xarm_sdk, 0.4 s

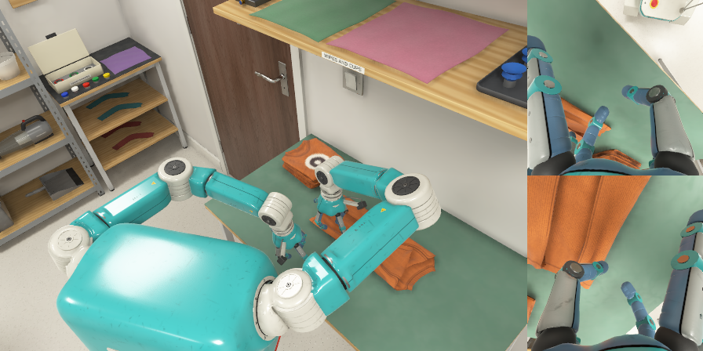R 454 -247 893, -2 3 -100, -66 75 3, 28, tips 0 -21 123, 95 0 110, 0 21 123, -96 0 108. L 334 -162 890, 15 -10 -98, -80 58 -18, 28, tips 0 21 123, 93 0 111, 0 -21 123, -96 0 109. Base. Camera -352 -442 1895, 66 32 -68, 31 -94 -14
right.set_servo_cartesian([454.3, -246.6, 892.9, 178.0, 0.0, -138.4])
right.set_gripper_position(188)
right.move_thumb(0.0, -20.7, 123.0)
right.move_index(94.8, 0.0, 109.8)
right.move_middle(0.0, 20.6, 122.8)
right.move_ring(-96.4, 0.0, 108.3)
left.set_servo_cartesian([334.3, -162.0, 890.3, -169.7, 0.1, -126.0])
left.set_gripper_position(188)
left.move_thumb(0.0, 20.6, 122.9)
left.move_index(93.3, 0.0, 111.2)
left.move_middle(0.0, -20.6, 123.2)
left.move_ring(-96.2, 0.0, 108.6)
base.move(0.0, 0.0, 0.0)

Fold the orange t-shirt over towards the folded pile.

right.set_servo_cartesian([456.1, -248.9, 891.5, 177.8, -0.1, -138.4])
right.set_gripper_position(187)
right.move_thumb(0.0, -19.9, 123.0)
right.move_index(96.9, 0.0, 107.8)
right.move_middle(0.0, 20.2, 122.8)
right.move_ring(-96.8, 0.0, 108.2)
left.set_servo_cartesian([336.5, -163.5, 889.6, -169.9, 0.0, -126.0])
left.set_gripper_position(189)
left.move_thumb(0.0, 20.7, 122.9)
left.move_index(96.7, 0.0, 107.9)
left.move_middle(0.0, -20.7, 123.1)
left.move_ring(-96.1, 0.0, 108.9)
base.move(92.0, 0.1, 0.2)
